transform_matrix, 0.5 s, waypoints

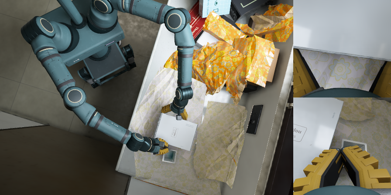R 836 92 930, 56 57 -60, 83 -42 37, 0. L 711 220 860, 40 -40 -82, -71 -70 -1, 87. Camera 643 87 2060, -7 4 -100, 47 88 0
right matrix: 0.048 0.828 0.559 0.836 0.705 -0.425 0.568 0.092 0.708 0.367 -0.603 0.930; gripper: 0.000
left matrix: 0.576 -0.712 0.402 0.711 -0.589 -0.702 -0.400 0.220 0.567 -0.006 -0.824 0.860; gripper: 0.087

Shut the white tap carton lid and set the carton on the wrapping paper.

right matrix: 0.053 0.831 0.554 0.778 0.700 -0.426 0.573 0.128 0.712 0.357 -0.604 0.930
left matrix: 0.585 -0.698 0.413 0.660 -0.571 -0.716 -0.401 0.243 0.575 -0.001 -0.818 0.867; gripper: 0.086
